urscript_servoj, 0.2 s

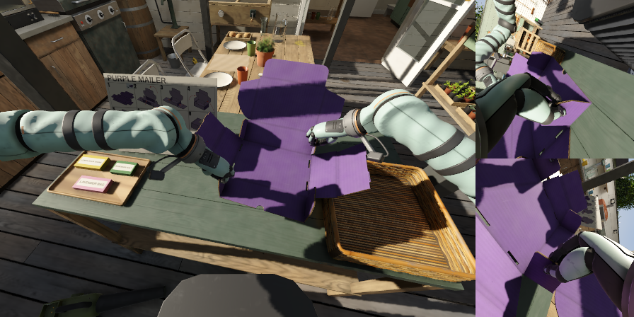R joints 41 65 -24 114 99 -75 -14, 501 -234 192, 36 -10 -93, 29 96 1, 0, tips 13 34 104, 18 43 104, 3 43 105. L joints 82 60 -75 122 108 -51 -21, 388 40 177, 23 -7 -97, 28 96 0, 0, tips 13 -32 104, 19 -41 104, 2 -42 105. Torso joints 257. Base. Head 0 45. Camera 132 -3 578, 63 0 -78, 0 -100 0
servoj([0.7099, 1.1403, -0.4199, 1.9903, 1.7235, -1.3090, -0.2463]) # right
rq_move(255) # right
set_thumb([0.013, 0.034, 0.104]) # right
set_index([0.018, 0.043, 0.104]) # right
set_middle([0.003, 0.043, 0.105]) # right
servoj([1.4244, 1.0419, -1.3107, 2.1367, 1.8835, -0.8967, -0.3742]) # left
rq_move(255) # left
set_thumb([0.013, -0.032, 0.104]) # left
set_index([0.019, -0.041, 0.104]) # left
set_middle([0.002, -0.042, 0.105]) # left
set_torso([0.257])
set_base([0.000, 0.000, 0.0000])
set_head([-0.0010, 0.7795])

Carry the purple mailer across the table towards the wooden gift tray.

servoj([0.7282, 1.1213, -0.4360, 1.9641, 1.7181, -1.3171, -0.2506]) # right
set_thumb([0.013, 0.059, 0.091]) # right
set_index([0.016, 0.029, 0.097]) # right
set_middle([0.005, 0.029, 0.096]) # right
servoj([1.4145, 1.0390, -1.3079, 2.1100, 1.9083, -0.8991, -0.4092]) # left
set_thumb([0.018, -0.059, 0.090]) # left
set_index([0.016, -0.027, 0.096]) # left
set_middle([0.005, -0.031, 0.099]) # left
set_base([-0.027, 0.050, -0.0346])
set_head([0.0014, 0.7792])
